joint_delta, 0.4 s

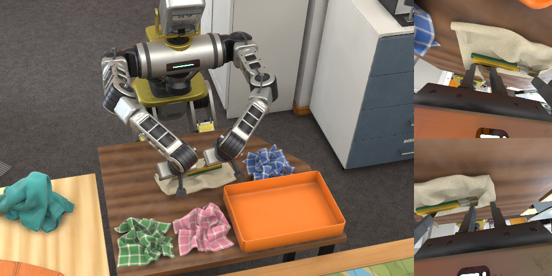R joints 107 9 -124 48 -42 111 -155, 473 -136 850, -56 -7 -82, 13 -99 0, 33. L joints 98 0 -100 43 -51 111 -126, 455 13 851, -57 -7 -82, 12 -99 0, 32. Torso joints 234. Base. Camera 1727 -407 2164, -71 22 -67, 28 96 2

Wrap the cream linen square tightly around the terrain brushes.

R574554512599458402524503 L574555481618463417528504 T499 B500500500
